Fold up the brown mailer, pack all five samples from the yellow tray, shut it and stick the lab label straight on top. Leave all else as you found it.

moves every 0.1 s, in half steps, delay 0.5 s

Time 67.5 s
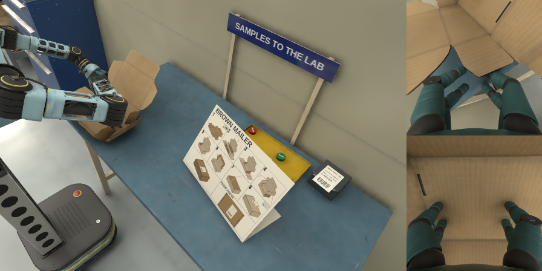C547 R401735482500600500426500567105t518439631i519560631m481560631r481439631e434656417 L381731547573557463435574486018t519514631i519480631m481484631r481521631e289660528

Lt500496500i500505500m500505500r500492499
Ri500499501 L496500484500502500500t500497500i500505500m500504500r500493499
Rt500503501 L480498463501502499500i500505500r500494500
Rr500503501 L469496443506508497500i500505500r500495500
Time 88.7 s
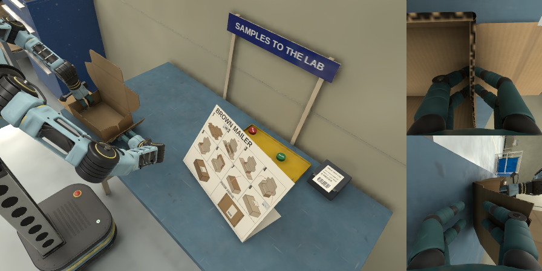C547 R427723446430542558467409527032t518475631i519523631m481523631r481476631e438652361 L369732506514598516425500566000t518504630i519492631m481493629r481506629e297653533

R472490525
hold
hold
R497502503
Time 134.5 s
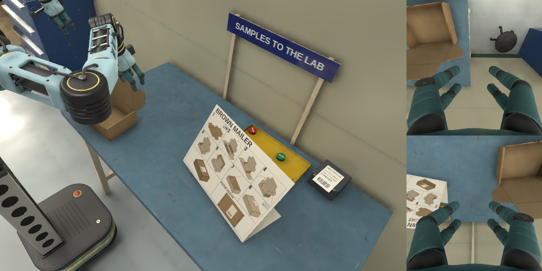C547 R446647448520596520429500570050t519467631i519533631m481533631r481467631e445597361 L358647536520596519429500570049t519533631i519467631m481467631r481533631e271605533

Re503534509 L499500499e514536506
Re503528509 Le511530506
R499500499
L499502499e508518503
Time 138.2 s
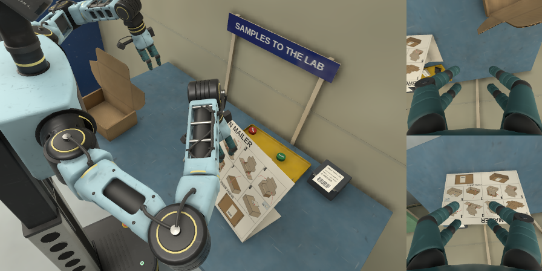C547 R529647371525596513450501587050t519467631i519533631m481533631r481467631e506609288 L467648479524596513451501587049t519533631i519467631m481467631r481533631e388618500

B551447471
B549449472
B547453474
B544456476
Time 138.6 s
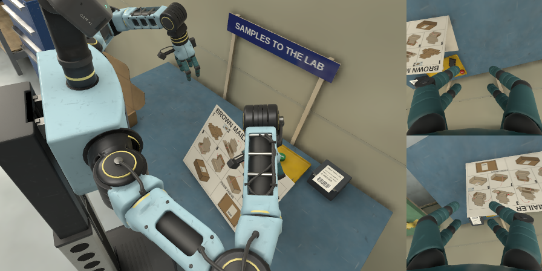C547 R558647351525596511458500591050t519467631i519533631m481533631r481467631e527609271 L506648464525596511458500591049t519533631i519467631m481467631r481533631e428618492

B540459478
B536464480
B531469483
B526474486
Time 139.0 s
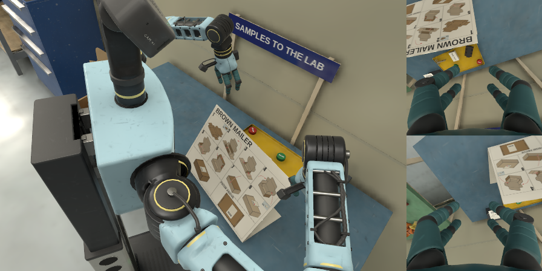C547 R584648330526596509465500594050t519467631i519533631m481533631r481467631e547609253 L541648447526596509465500594049t519533631i519467631m481467631r481533631e465618482

B521479489
B515486492
B509492495
hold
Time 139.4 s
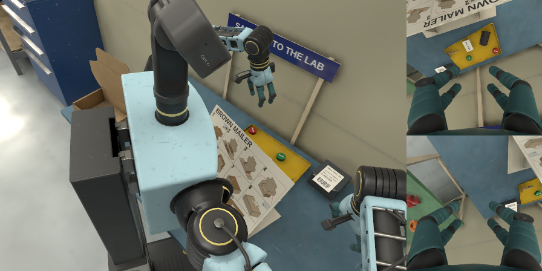C547 R602648313527596508471500596050t519467631i519533631m481533631r481467631e560609239 L566647433526596508471500596049t519533631i519467631m481467631r481533631e492618472

hold
hold
hold
hold
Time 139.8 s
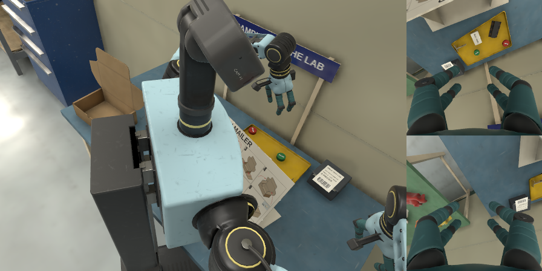C547 R610648306527596507473500596050t519467631i519533631m481533631r481467631e566609233 L576648426526596507473500596049t519533631i519467631m481467631r481533631e503618467

hold
hold
hold
hold
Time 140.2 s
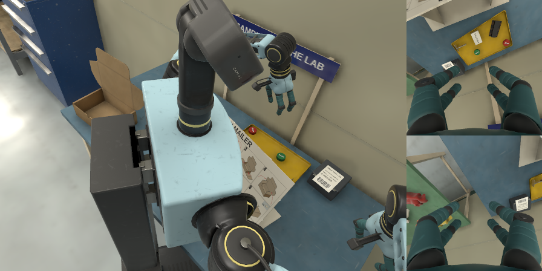C547 R609647306527596507473501596050t519467631i519533631m481533631r481467631e566609233 L576647427527596507473500596049t519533631i519467631m481467631r481533631e504618467

L496524538501514504500t500495500i500505500m500505500r500495500
L497552576502530507500
L496572609503540511500t500499500i500501500m500501500r500499500
L494576617503544511500t500493498i500511498m500511498r500489498
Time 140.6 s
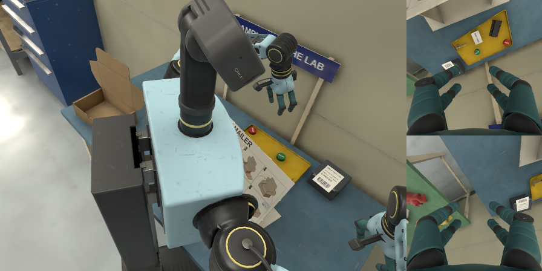C547 R609648306527596507473500596050t519467631i519533631m481533631r481467631e566609233 L576648427527596507473500596049t519533631i519467631m481467631r481533631e504618467

L492578618503544511500t500499500i500501500m500501500r500499500
L494578619506544510500t500493499i500509498m500510498r500490498
L494578617506544510500t500502501i500497501m500497501r500503501
L495580615506544510500
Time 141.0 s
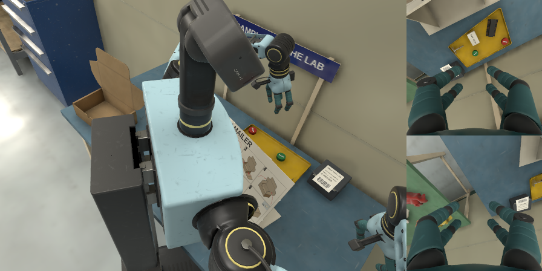C547 R609647306527596507473500596050t519467631i519533631m481533631r481467631e566609233 L576654436524597504486499599042t519529631i519471631m481471631r481529631e496618468

L495588607505544512500
L494598596505544512500r500502500
L496612574505544512500
L496624551506544510500
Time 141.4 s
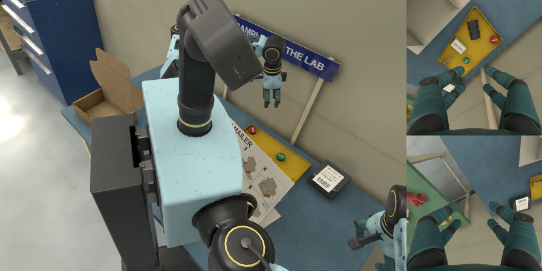C547 R609647306527596507473500596050t519467631i519533631m481533631r481467631e566609233 L576668456518598500512497599031t519524631i519477630m481477630r481523630e490617468

L499632527506544510500
L499636510507544510500
L498638499507544510500e551552481
L499632498506542510500
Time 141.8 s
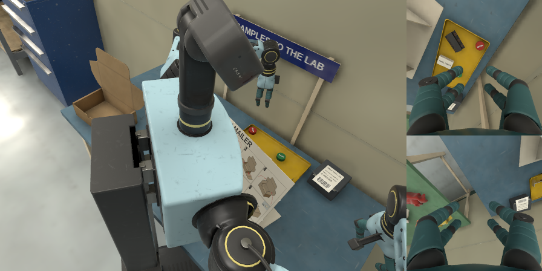C547 R609647306527596507473500596050t519467631i519533631m481533631r481467631e566609233 L575684473510599498538498593039t519528631i519473631m481473631r481527631e493621468

L499594498504530507500
hold
L497514497502506501500
L497500497
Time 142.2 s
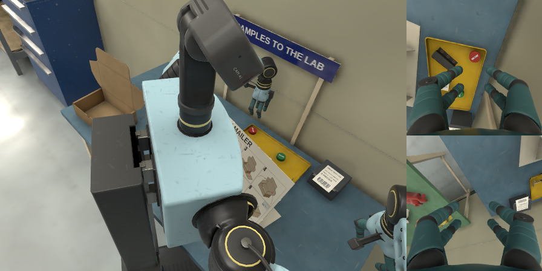C547 R609647306527596507473500596050t519467631i519533631m481533631r481467631e566609233 L575707477503600498560499580039t519528631i519473631m481473631r481527631e500630465

hold
L499502498t500499500
L498520501
L495540505
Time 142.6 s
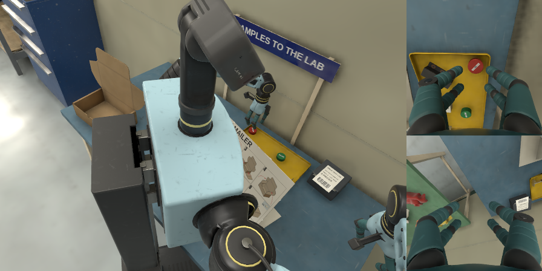C547 R609647306527596507473500596050t519467631i519533631m481533631r481467631e566609233 L575719477500600500571501571039t519528631i519473631m481473631r481527631e505635463

L495556505
L496560501t500499500m500501500r500499500
L496552499t500496499i500506499m500506499r500494499
L496540499t500498500i500503500m500503500r500497500
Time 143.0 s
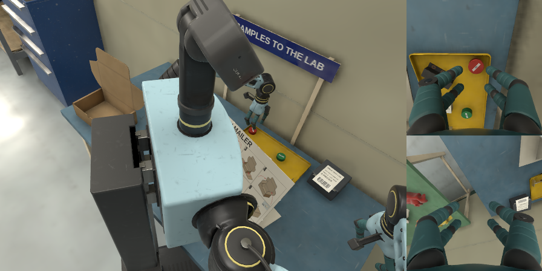C547 R609647306527596507473500596050t519467631i519533631m481533631r481467631e566609233 L575720477500600500571500571038t519527631i519473631m481473631r481527631e505635463

L498524499t500496499i500506499m500506499r500494499
L498510499t500501500i500500501m500499500r500501500
Lt500501500m500499500r500501500
Lt500496501i500504501m500504501r500496501
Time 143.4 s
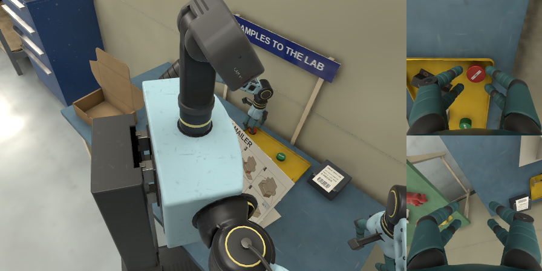C547 R609647306527596507473500596050t519467631i519533631m481533631r481467631e566609233 L574730478500600499571501571036t519526631i519473631m481474631r481526631e508640460

Lt500496501i500505500m500504501r500496501
Lt500495500i500506499m500505500r500496500
Lt500494500i500506500m500506500r500495500
Lt500494500i500501500m500506500r500494500
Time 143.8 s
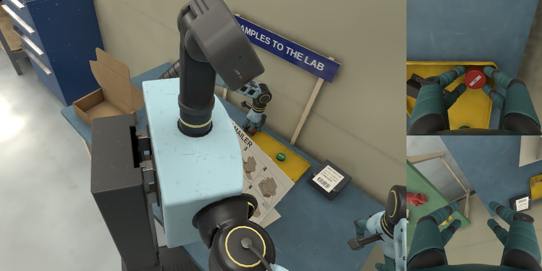C547 R609647306527596507473500596050t519467631i519533631m481533631r481467631e566609233 L574733478500600499571500571032t519524631i519476631m481476631r481524631e509641459

Lt500498499i500503499m500504499r500496499
Lt500495497i500510496m500510496r500491496
Lt500491496i500517493m500515493r500486494
L499494498t500493497i500512495m500512495r500490496
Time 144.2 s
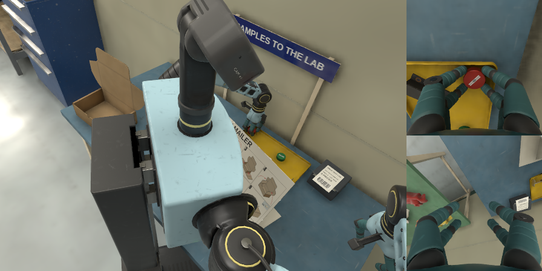C547 R609647306527596507473500596050t519467631i519533631m481533631r481467631e566609233 L574733478500600500571500571022t519519632i519481631m481481631r481520631e509641459

L499468498i500510497m500510496
L499434498
L498398499501498498500
L496376499501496498500
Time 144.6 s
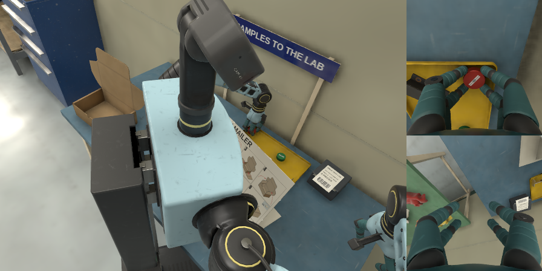C547 R609647306527596507473500596050t519467631i519533631m481533631r481467631e566609233 L574733478500600500571500571018t519517631i519483631m481483631r481517631e509641459

L496364499499484496500t499492497i500512495m500512495r500489496
L496358499498470493500t499491497i500513495m500514495r500488496
L498358499494460490500t499490497i500513495m500515494r500487495
L498358499494456490500
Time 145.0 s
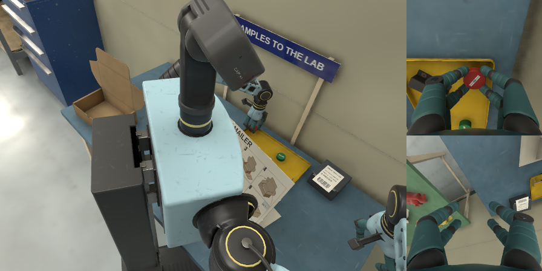C547 R609647306527596507473500596050t519467631i519533631m481533631r481467631e566609233 L574724478501600500571500571017t519517630i519484630m481484631r481516630e506637462

L498358493494456490500t499491497
L498360485495456488500
L498366464495456488500
L498378441495456488500
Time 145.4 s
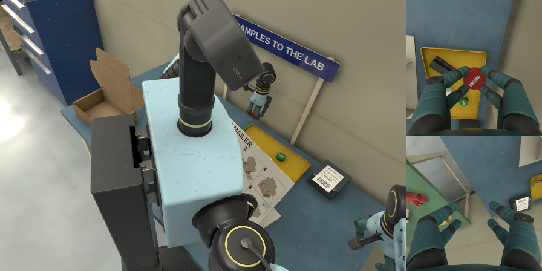C547 R609647306527596507473500596050t519467631i519533631m481533631r481467631e566609233 L574701478505600500560497580016t519517630i519485630m481484630r481515630e498627467

L500396413494456490500
L499416392494456490500r500489496
L501430378495456488500
L501438371495456488500e514494502
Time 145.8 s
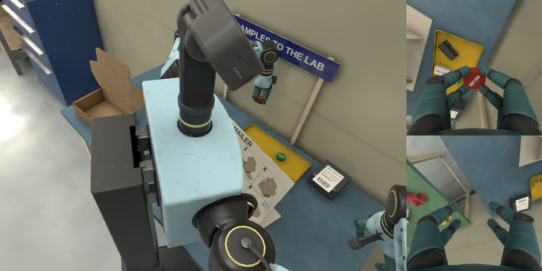C547 R609647306527596507473500596050t519467631i519533631m481533631r481467631e566609233 L574678476512599500537496593015t519517630i519486630m481484630r481515630e491619468

L501440369495456488500
L499440369495458488500
L499440369495458488500i501510496r501491497
L500444375494460490500
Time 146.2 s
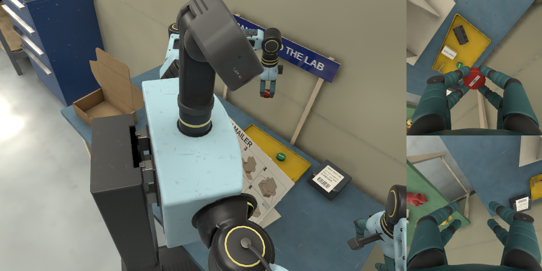C547 R609647306527596507473501596050t519467631i519533631m481533631r481467631e566609233 L574662459518598502512496599014t519517630i519486630m481484630r481514630e489616469

L500460411496470493500
L501478452
Li501511496m501515494r501489496
Lt499492498i501509497m501512496r501491497
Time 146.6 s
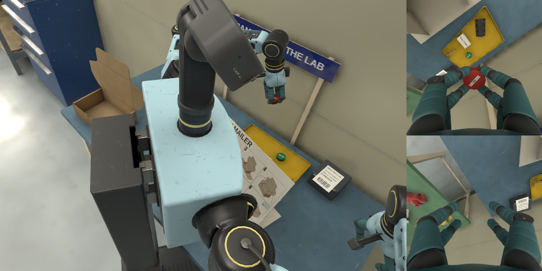C547 R609647306527596507473501596050t519467631i519533631m481533631r481467631e566609233 L575652438525597506486497599014t519517630i519487630m481484630r481514630e495616468

Lt499494498i501507497m501510496r501493497
Li501507497m501510496r501492497
Li501508497m501510496r501491497 B500502505
Li501509497m501510496r501491497 B500504515
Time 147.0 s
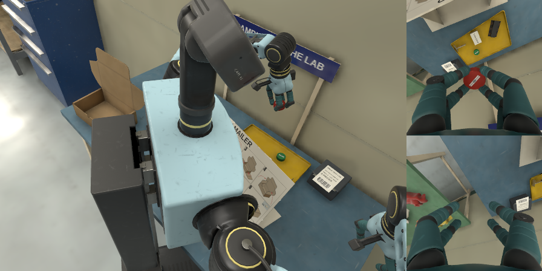C547 R609648306527596507473500596050t519467631i519533631m481533631r481467631e566609233 L575647427527596508473499596016t519517630i519485630m481484630r481516630e503618467

B500508526
B500511537
B499514547
B499517556
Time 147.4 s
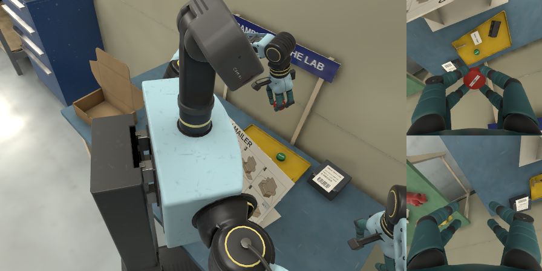C547 R609647307527596507473500596050t519467631i519533631m481533631r481467631e567609233 L575647427527596508473500596017t519517630i519484630m481484630r481517630e503618468

B499520564
B499522571
B498523577
B498524581
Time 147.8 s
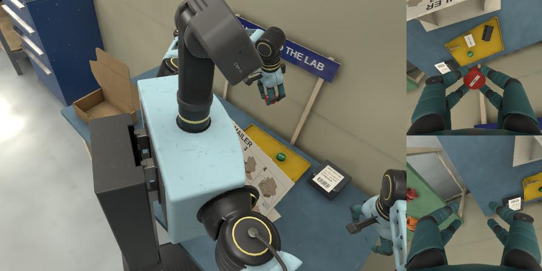C547 R611648322526596510463500593050t519467631i519533631m481533631r481467631e575609245 L565647439526596510464500593017t519517630i519484630m481484630r481517630e489618472

B498525583
B498525584
B498525584
B498525582
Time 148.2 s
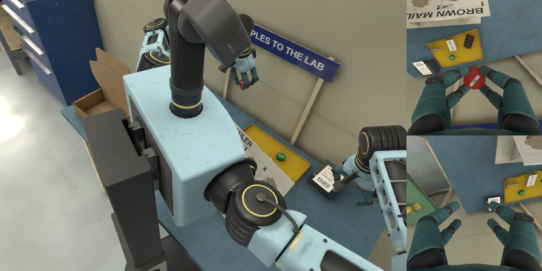C547 R608648355523596515446500584050t519467631i519533631m481533631r481467631e589609271 L540647460523596515446500584017t519517630i519484630m481484630r481517630e459618477

B498524579
Li501509497m501510496r501491497 B498522574
Li501509497m501510496r501491497 B499520567
Li501509497m501510496r501491497 B499518559
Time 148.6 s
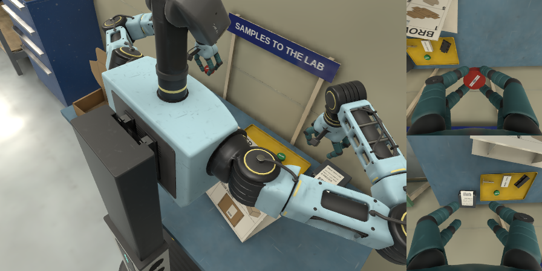C547 R597647392519596520427500569050t519467631i519533631m481533631r481467631e598609306 L506647478519596520428500569017t519517630i519484630m481484630r481517630e423618475

Li501509497m501510496r501491497 B499515551
Li501509497m501510496r501491497 B500512542
Li501509497m501510496r501491497 B500509532
Li501509497m501510496r501491497 B500506520
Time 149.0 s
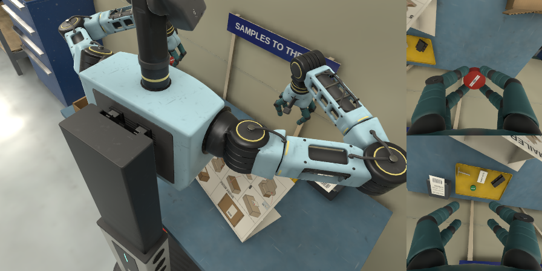C547 R580647422515596523415501552050t519467631i519533631m481533631r481467631e599609338 L472647486515596524415500552017t519517630i519484630m481484630r481517630e392618466

Li501509497m501510496r501491497 B500503509
Li501509497m501510496r501491497
Li501509497m501510496r501491497
Li501509497m501510496r501491497
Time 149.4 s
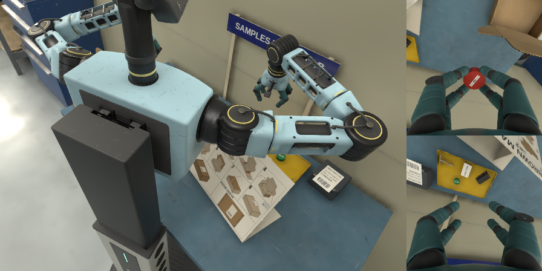C547 R567647437512596525409501541050t519467631i519533631m481533631r481467631e597609357 L452647488512596525409500541017t519517630i519484630m481484630r481517630e375618458

Li501509497m501510496r501491497
Li501509497m501510496r501491497
Li502509497m502510496r502491497
Li502509497m502510496r502491497
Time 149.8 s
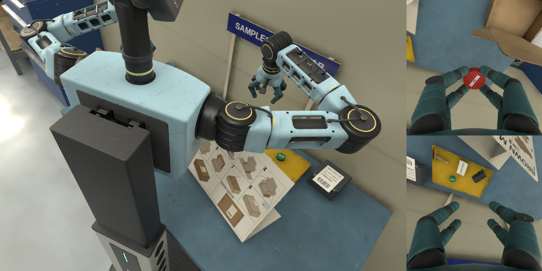C547 R565647439511596525408500539050t519467631i519533631m481533631r481467631e596609360 L450647488511596525408500540017t519517630i519484630m481484630r481517630e373618457

Li502509497m502510496r502491497
Li502509497m502510496r502491497
Li502509497m502510496r502491497
Li502509497m502510496r502491497
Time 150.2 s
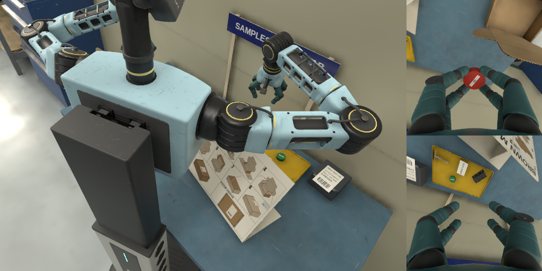C547 R565647439511596525408500539050t519467631i519533631m481533631r481467631e596609360 L450647488511596525408500540017t519517630i519484630m481484630r481517630e373618457

Li502509497m502510496r502491497
R513512499498502501500t500502500i500497500m500497500r500503500 Li502509497m502510496r502491497
R543538499494506502500t500509498i500487498m500487497r500513498 Li502509497m502510496r502491497
R572564500493508505500t500503499i500495499m500495499r500504499 Li502509497m502510496r502491497
R589578499492510506500t500499500i500501500m500501500r500499500 Li502509497m502510496r502491497
R593584499492510506500t500497501i500505501r500495501 Li502509497m502510496r502491497
R595584499491512504500 Li502509498m502510497r502491497
R593586499491512504500 Li502509498m502510497r502491497
R591586498491512504500 Li502509497m502510496r502491497
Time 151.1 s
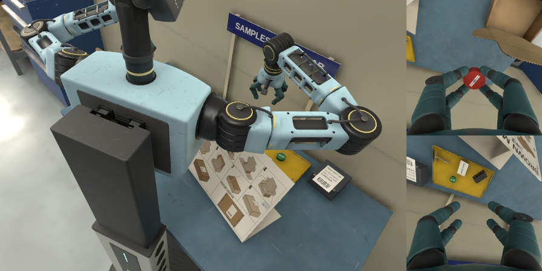C547 R569651439511597523409500541039t519472630i519527630m481527630r481473630e596610357 L450647488511596525408500540017t519517630i519484630m481484630r481517630e373618457

R582592500491512504500 Li502509497m502510496r502491497
R571600498491512504500 Li502509497m502510496r502491497
R556610500491512504500 Li502509497m502510496r502491497
R539616499491512504500 Li502509497m502510496r502491497
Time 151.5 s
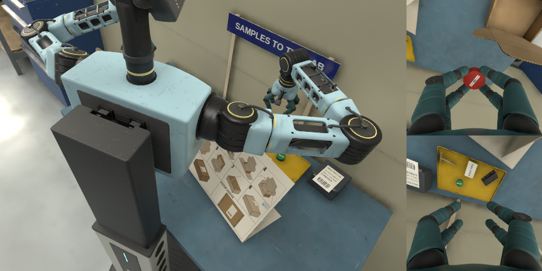C547 R585665440508598517411499546044t519470631i519530631m481530631r481470631e596613355 L450647488511596525408500540017t519517630i519484630m481484631r481517630e373618457

R522620500491512504500e495532544 Li502509497m502510496r502491497
R508624499491512504500e493534549 Li502509497m502510496r502491497
R502624499492510506500 Li502509497m502510496r502491497
R499626498492510506500 Li502509497m502510496r502491497
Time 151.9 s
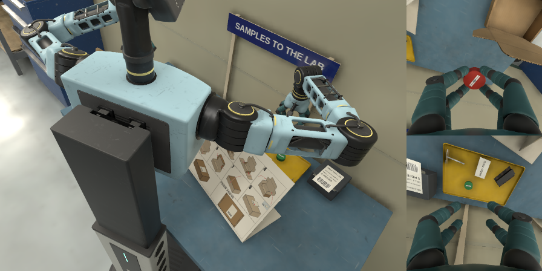C547 R599682440505599511415499552044t519470631i519530631m481530631r481470631e596617358 L450647488511596525408500540017t519517630i519484631m481484631r481517630e373618457

R499606498493510505500 Li502509497m502510496r502491497
R497566499 Li502509497m502510496r502491497
R497528499 Li502509497m502510496r502491497
Li502509497m502510496r502491497
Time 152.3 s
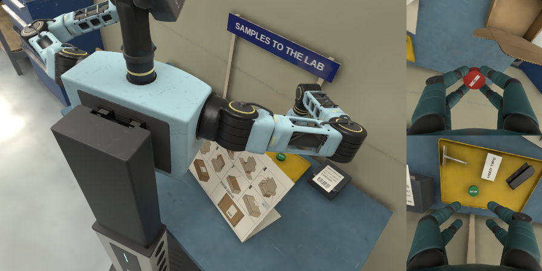C547 R603702440502600504419500558044t519470631i519530631m481530631r481470631e595623366 L450647488511596525408500540017t519517630i519484631m481484631r481517630e373618457

Li502509497m502510496r502491497
Li502509497m502510496r502491497
Li502509497m502510496r502491497
Li502509497m502510496r502491497
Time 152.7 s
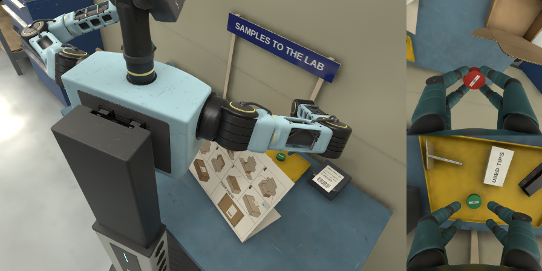C547 R603719440499600500422500562044t519470631i519530631m481530631r481469631e592629372 L450647488511596525408500540017t519517630i519484631m481484631r481517630e373618457

R498498501 Li502509497m502510496r502491497
R498498501 Li502509497m502510496r502491497
Li502509497m502510496r502491497
Li502509497m502510496r502491497
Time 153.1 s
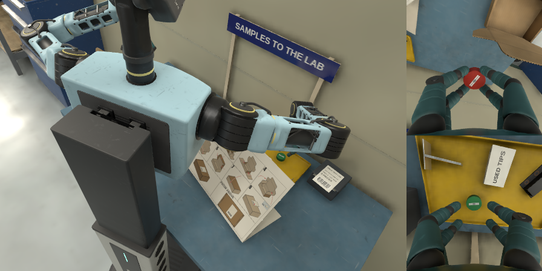C547 R603719439500600500422500562044t519470631i519530631m481530631r481470631e592629371 L450647488511596525408500540017t519517630i519484631m481484631r481517630e373618457

Li502509497m502510496r502491497
Li502509497m502510496r502491497
R499500498 Li503509497m502510496r503491497
R499518498 Li503509497m503510496r503491497
R498538496 Li503509497m503510496r503491497
R498556496 Li503509497m503510496r503491497
R498560496t500502500i500498500m500498500r500502500 Li503509497m503510496r503491497
R499552498t500504499i500495499m500495499r500505499 Li503509497m503510496r503491497
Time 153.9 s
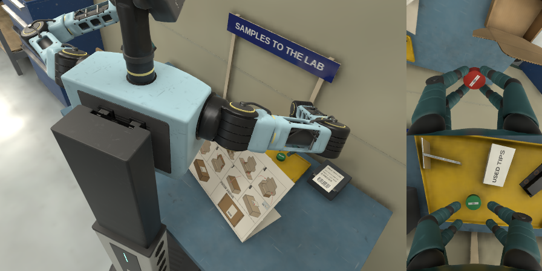C547 R603719440500600500422500562044t519470631i519530631m481530631r481470631e592629372 L450647488511596525408500540017t519517630i519484631m481484631r481517630e373618457

R498542496t500502500i500498500m500498500r500502500 Li503509497m503510496r503491497
R498524496499500498500t500504499i500495499m500495499r500505499 Li503509497m503510496r503491497
Rt500500501i500501501m500501501r500500501 Li503509497m503510496r503491497
R499502498 Li503509497m503510496r503491497
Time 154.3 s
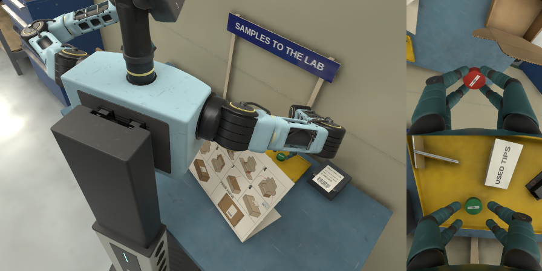C547 R603727440500600500422500562044t519470631i519530631m481530631r481470631e591633374 L450647488511596525408500540017t519517630i519484631m481484631r481517630e373618457

Rt500504501i500497501m500497501r500503501 Li503509497m503510496r503491497
Ri500495500m500495500r500505500 Li503509497m503510496r503491497
Rt500506500i500494500m500495500r500505500 Li503509497m503510496r503491497
Rt500506500i500494500m500495500r500505500 Li503509497m503510496r503491497
